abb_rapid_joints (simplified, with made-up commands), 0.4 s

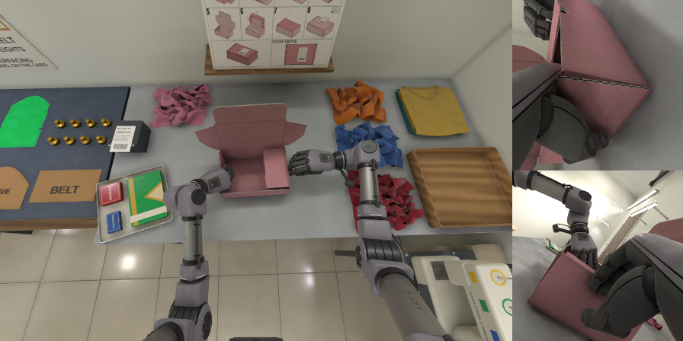R joints 23 14 70 94 -98 -88, 482 -144 864, -3 68 -73, -4 73 68, 24, tips 15 28 125, 22 66 125, 5 68 126, -12 66 121, -32 67 109. L joints -4 -10 110 29 -70 -97, 478 127 821, 58 3 -81, -16 98 -8, 4, tips 12 -36 123, 21 -54 124, 5 -57 123, -12 -58 121, -31 -60 109. Torso joints 483. Base. Head 0 69. Camera 216 0 1570, 36 0 -93, 0 -100 0
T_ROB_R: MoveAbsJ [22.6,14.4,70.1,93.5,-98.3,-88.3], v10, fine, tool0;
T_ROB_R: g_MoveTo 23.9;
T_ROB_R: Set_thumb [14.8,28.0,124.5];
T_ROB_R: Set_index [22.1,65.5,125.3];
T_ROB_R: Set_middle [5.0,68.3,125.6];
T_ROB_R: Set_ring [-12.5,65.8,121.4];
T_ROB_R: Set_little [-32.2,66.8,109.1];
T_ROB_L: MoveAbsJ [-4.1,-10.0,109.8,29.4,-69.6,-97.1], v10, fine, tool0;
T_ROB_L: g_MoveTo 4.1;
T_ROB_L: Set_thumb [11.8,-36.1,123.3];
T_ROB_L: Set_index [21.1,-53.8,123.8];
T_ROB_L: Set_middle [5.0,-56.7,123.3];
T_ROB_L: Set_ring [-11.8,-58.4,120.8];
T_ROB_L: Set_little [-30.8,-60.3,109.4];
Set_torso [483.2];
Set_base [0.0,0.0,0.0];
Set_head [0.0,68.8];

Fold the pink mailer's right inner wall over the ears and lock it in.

T_ROB_R: MoveAbsJ [22.6,14.5,70.5,93.7,-98.3,-87.9], v10, fine, tool0;
T_ROB_R: g_MoveTo 25.6;
T_ROB_R: Set_thumb [14.8,26.0,124.5];
T_ROB_R: Set_index [22.1,67.5,125.3];
T_ROB_R: Set_middle [5.0,68.3,126.2];
T_ROB_R: Set_ring [-12.5,67.8,121.4];
T_ROB_R: Set_little [-32.2,68.8,109.1];
T_ROB_L: MoveAbsJ [-4.3,-9.9,109.7,29.9,-69.0,-97.5], v10, fine, tool0;
T_ROB_L: g_MoveTo 0.0;
T_ROB_L: Set_thumb [17.0,-61.9,112.4];
T_ROB_L: Set_index [20.0,-43.0,118.9];
T_ROB_L: Set_middle [5.0,-52.7,121.2];
T_ROB_L: Set_ring [-11.8,-55.7,119.9];
T_ROB_L: Set_little [-30.8,-58.8,109.1];
Set_head [-0.1,68.8];
